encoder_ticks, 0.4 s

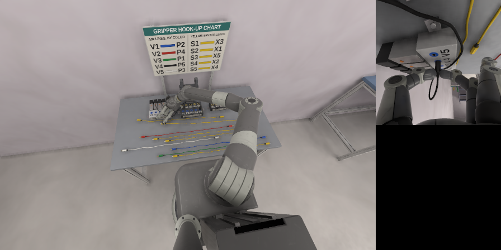R joints 41 99 75 91 120 -44 64, 679 236 915, 16 66 -73, -96 27 4, 6, tips 0 -17 157, 30 107 171, 0 12 159, -30 95 176. Torso joints 909. Base. Camera 7 146 1762, 51 -8 -86, -15 -99 0
2515,3175,2900,3078,3409,1543,2774,6,0,-17,157,30,107,171,0,12,159,-30,95,176,909,0,0,2048

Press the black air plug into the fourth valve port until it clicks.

2516,3172,2902,3080,3413,1541,2774,0,0,-3,149,30,107,171,0,-9,146,-30,92,178,909,0,0,2048
